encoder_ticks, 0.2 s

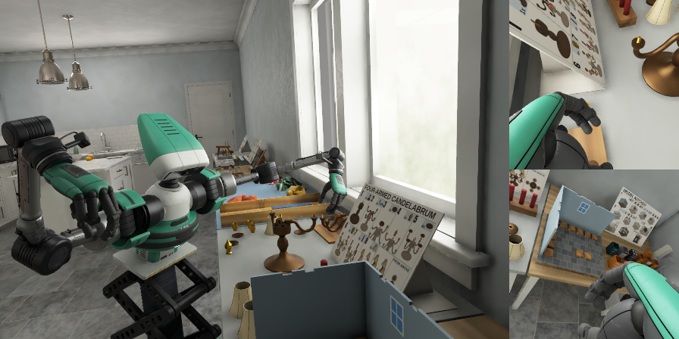R joints 108 71 -28 76 82 -115 -13, 465 -503 350, -1 1 -100, 96 27 -1, 27, tips 15 26 124, 24 68 126, 7 68 126, -10 40 67, -21 39 59. L joints 119 60 -89 53 115 -102 -25, 553 426 153, -50 -14 -85, -75 56 35, 47, tips 15 -15 124, 23 -79 125, 6 -76 125, -10 -40 66, -22 -39 60. Torso joints 120. Base. Camera 1044 -833 538, -54 83 -16, 84 54 -8
3280,2861,1727,2917,2984,740,1902,27,15,26,124,24,68,126,7,68,126,-10,40,67,-21,39,59,3407,2726,1040,2655,3356,891,1762,47,15,-15,124,23,-79,125,6,-76,125,-10,-40,66,-22,-39,60,120,0,0,2048

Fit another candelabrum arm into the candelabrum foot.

3280,2861,1727,2917,2983,740,1902,27,15,26,124,24,68,126,7,68,126,-10,40,66,-21,39,59,3379,2750,1062,2641,3350,949,1631,39,15,-19,124,23,-74,125,6,-72,125,-10,-40,66,-22,-39,60,120,0,0,2048
